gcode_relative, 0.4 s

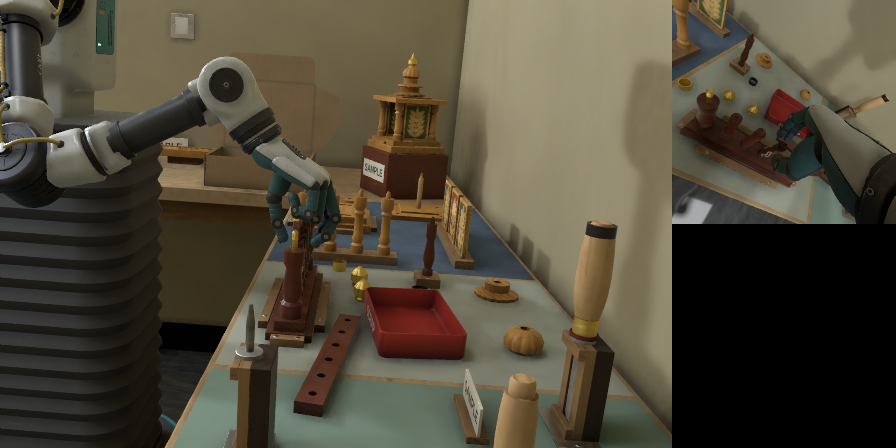R 499 -377 895, 0 0 -100, 100 0 0, 31, tips 15 24 124, 24 69 125, 7 70 125, -10 40 66, -21 39 60. Base. Camera 568 -1233 1117, -2 97 -23, 100 4 7

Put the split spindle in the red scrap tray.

G91 G1 X0.2 Y0.3 Z-1.0 A0.0 B0.0 C0.0 S17.5
M100 (thumb) -0.1 9.0 0.4
M100 (index) -0.1 -8.2 0.0
M100 (middle) 0.0 -9.1 0.7
